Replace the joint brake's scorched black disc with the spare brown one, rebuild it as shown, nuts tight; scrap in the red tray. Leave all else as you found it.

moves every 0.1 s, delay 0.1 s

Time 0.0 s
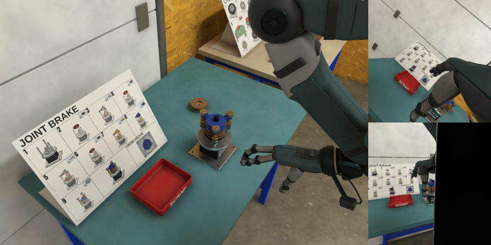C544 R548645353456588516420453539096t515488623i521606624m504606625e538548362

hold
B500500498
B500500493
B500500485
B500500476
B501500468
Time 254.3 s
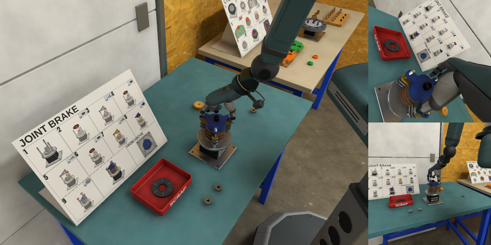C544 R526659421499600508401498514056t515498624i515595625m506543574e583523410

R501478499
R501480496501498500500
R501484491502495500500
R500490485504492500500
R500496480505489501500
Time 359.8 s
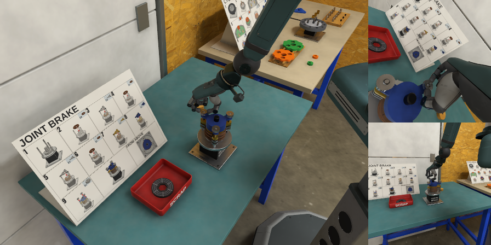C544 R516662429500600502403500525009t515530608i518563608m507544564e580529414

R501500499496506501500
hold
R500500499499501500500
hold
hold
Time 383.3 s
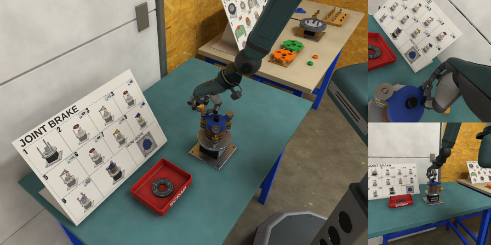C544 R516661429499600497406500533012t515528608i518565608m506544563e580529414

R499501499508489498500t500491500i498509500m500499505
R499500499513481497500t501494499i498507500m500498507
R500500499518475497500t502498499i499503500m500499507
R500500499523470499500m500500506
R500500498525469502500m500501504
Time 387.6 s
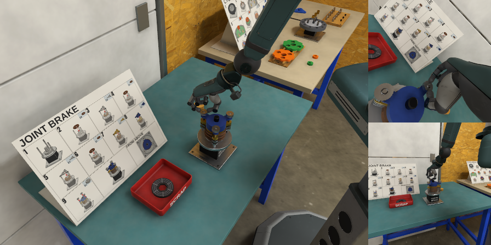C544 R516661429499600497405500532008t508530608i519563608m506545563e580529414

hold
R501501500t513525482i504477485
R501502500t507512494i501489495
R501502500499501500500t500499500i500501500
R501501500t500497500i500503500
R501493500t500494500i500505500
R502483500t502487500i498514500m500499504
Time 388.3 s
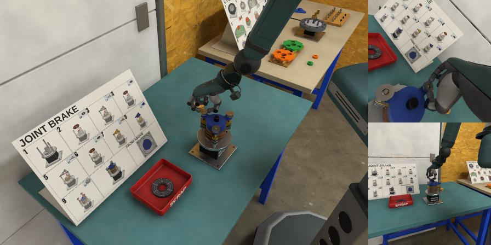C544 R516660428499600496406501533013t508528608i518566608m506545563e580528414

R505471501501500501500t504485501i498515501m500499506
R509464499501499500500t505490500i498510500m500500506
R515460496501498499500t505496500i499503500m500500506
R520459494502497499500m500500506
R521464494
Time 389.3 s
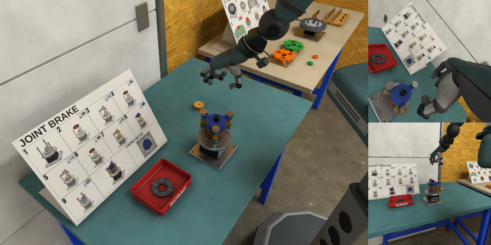C544 R528632426500600500404500529032t515515608i516579609m506544574e603505407

R499500500500499500500
R499500500
R500500500
R501500500500500500500
hold
R500500500
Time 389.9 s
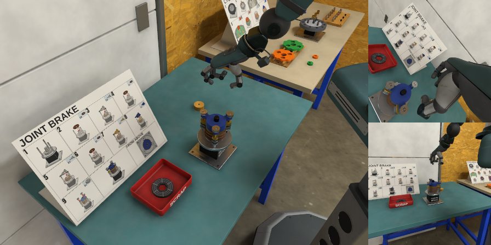C544 R528632425500600500404500528032t515515608i516579609m506544574e603505407

hold
hold
hold
hold
hold
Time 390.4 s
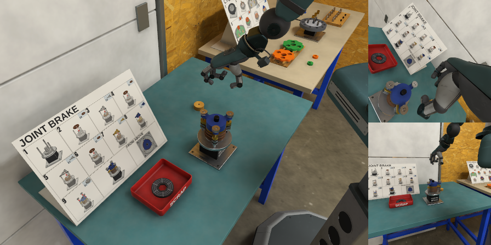C544 R528632425500600500404500528032t515515608i516579609m506544574e603505407

hold
hold
hold
hold
hold
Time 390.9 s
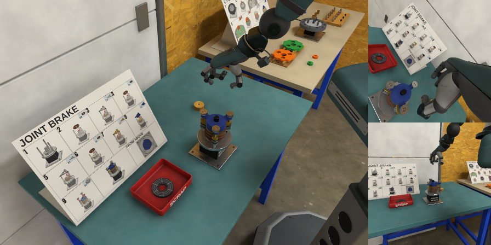C544 R528632425500600500404500528032t515515608i516579609m506544574e603505407

done
